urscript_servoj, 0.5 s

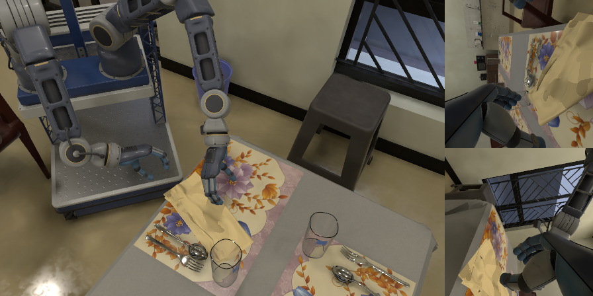R joints -17 45 -5 97 -88 -62 10, 717 170 101, 37 49 -79, -33 86 38, 35, tips 13 15 104, 17 63 105, 3 63 106, -10 63 102. L joints 46 47 34 91 40 11 -130, 829 323 110, 45 36 -82, -63 78 0, 70, tips 13 2 104, 18 -80 106, 3 -81 105, -11 -81 103. Torso joints 408. Camera 1345 150 937, -60 19 -77, 28 96 2
servoj([-0.3006, 0.7934, -0.0787, 1.6932, -1.5298, -1.0779, 0.1695]) # right
rq_move(144) # right
set_thumb([0.013, 0.015, 0.104]) # right
set_index([0.017, 0.063, 0.105]) # right
set_middle([0.003, 0.063, 0.106]) # right
set_ring([-0.010, 0.063, 0.102]) # right
servoj([0.7987, 0.8181, 0.6012, 1.5924, 0.7061, 0.1847, -2.2743]) # left
rq_move(34) # left
set_thumb([0.013, 0.002, 0.104]) # left
set_index([0.018, -0.080, 0.106]) # left
set_middle([0.003, -0.081, 0.105]) # left
set_ring([-0.011, -0.081, 0.103]) # left
set_torso([0.408])

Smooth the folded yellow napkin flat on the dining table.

servoj([-0.2800, 1.0205, -0.0153, 1.4376, -1.4726, -1.1362, 0.2186]) # right
rq_move(145) # right
set_index([0.018, 0.063, 0.106]) # right
set_ring([-0.010, 0.064, 0.102]) # right
servoj([0.2351, 0.8910, 0.0080, 1.3794, 0.7288, 0.1714, -1.8620]) # left
set_index([0.018, -0.081, 0.106]) # left
set_ring([-0.011, -0.082, 0.103]) # left
